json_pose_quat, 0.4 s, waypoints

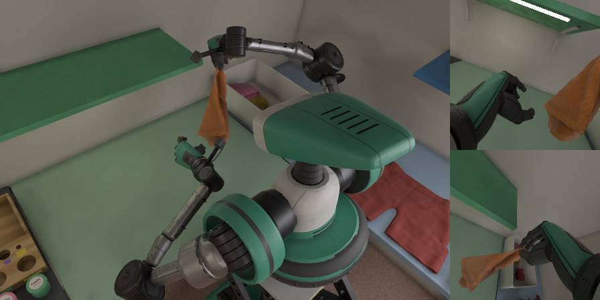R 511 -103 436, 16 -29 -94, 93 -27 24, 0, tips 14 39 124, 21 54 125, 4 55 125, -12 50 122, -28 52 109. L 472 20 196, 55 -67 -50, -82 -53 -20, 28, tips 15 -17 124, 15 -77 125, 7 -44 74, -10 -41 66, -22 -39 59. Base. Camera -160 515 1015, 48 -50 -72, -65 -76 9
{"right": {"position": [0.511, -0.103, 0.436], "rotation": [0.168, 0.795, 0.582, -0.023], "gripper": 0.000, "thumb": [0.014, 0.039, 0.124], "index": [0.021, 0.054, 0.125], "middle": [0.004, 0.055, 0.125], "ring": [-0.012, 0.050, 0.122], "little": [-0.028, 0.052, 0.109]}, "left": {"position": [0.472, 0.020, 0.196], "rotation": [0.158, 0.735, -0.457, 0.474], "gripper": 0.028, "thumb": [0.015, -0.017, 0.124], "index": [0.015, -0.077, 0.125], "middle": [0.007, -0.044, 0.074], "ring": [-0.010, -0.041, 0.066], "little": [-0.022, -0.039, 0.059]}, "base": [0.000, 0.000, 0.000]}

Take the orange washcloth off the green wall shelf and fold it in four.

{"right": {"position": [0.515, -0.107, 0.436], "rotation": [0.169, 0.813, 0.557, -0.024], "thumb": [0.016, 0.046, 0.122], "index": [0.021, 0.051, 0.124]}, "left": {"position": [0.466, 0.011, 0.195], "rotation": [0.160, 0.738, -0.432, 0.492], "little": [-0.021, -0.040, 0.059]}}
